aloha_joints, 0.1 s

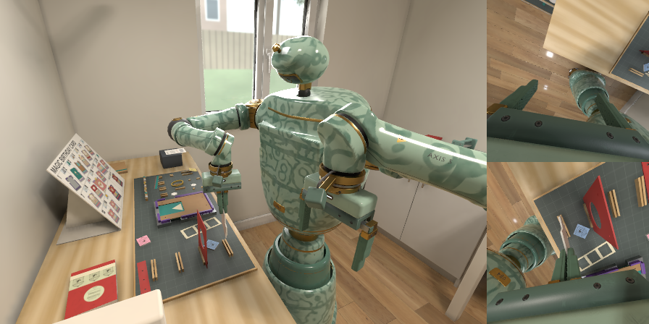R joints 90 21 -85 119 -135 113 -8, 368 -27 138, 0 5 -100, 93 -36 -1, 2. L joints 106 79 -77 135 153 -130 105, 336 320 250, -1 0 -100, -1 -100 0, 110. Torso joints 289. Base. Camera 664 516 555, -52 -76 -39, -83 56 1
[1.857, 1.372, -1.340, 2.352, 2.668, -2.264, 1.825, 1.00, 1.574, 0.366, -1.487, 2.084, -2.348, 1.975, -0.143, 0.02, 0.289, 0.000, 0.000, 0.000]

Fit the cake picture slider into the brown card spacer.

[1.858, 1.372, -1.340, 2.353, 2.669, -2.265, 1.827, 1.00, 1.567, 0.489, -1.410, 2.192, -2.325, 2.007, -0.024, 0.00, 0.289, 0.000, 0.000, 0.000]
